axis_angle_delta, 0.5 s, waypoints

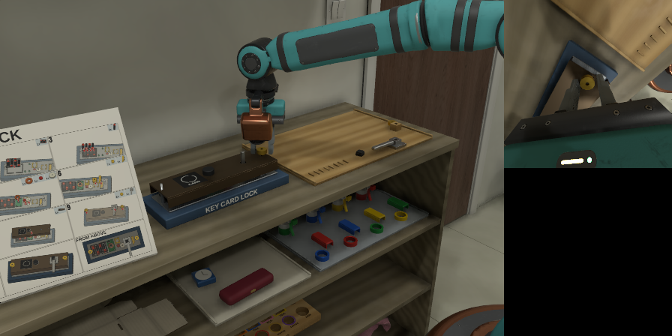R 714 108 83, 0 0 -100, -88 -47 0, 32. Base. Camera 32 1051 592, 54 -72 -43, -81 -59 -4

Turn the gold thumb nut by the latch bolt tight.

position: 0.0 0.0 -0.1; rotation: 0.00 0.00 1.00 36.7; gripper: 1.3
base: 0.0 0.0 0.0
